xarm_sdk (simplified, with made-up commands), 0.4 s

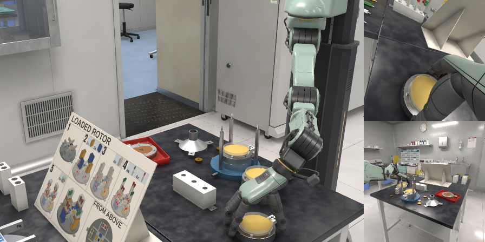R 841 285 21, 4 4 -100, 73 -68 0, 115, tips 20 -13 147, 28 125 149, 5 126 150, -16 127 146. Base. Camera 1739 798 749, -70 -61 -38, -66 76 0
arm.set_servo_cartesian([840.7, 284.7, 20.6, 179.8, -3.4, 47.2])
arm.set_gripper_position(850)
arm.move_thumb(19.5, -13.3, 147.2)
arm.move_index(27.6, 125.3, 149.0)
arm.move_middle(4.8, 125.8, 150.1)
arm.move_ring(-16.1, 126.5, 145.8)
base.move(0.0, 0.0, 0.0)

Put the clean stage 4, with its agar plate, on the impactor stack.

arm.set_servo_cartesian([840.7, 284.8, 21.4, 179.8, -3.4, 47.2])
arm.set_gripper_position(735)
arm.move_thumb(19.5, -3.1, 149.0)
arm.move_index(27.6, 115.7, 150.1)
arm.move_middle(4.8, 115.8, 150.1)
arm.move_ring(-16.0, 116.4, 145.8)
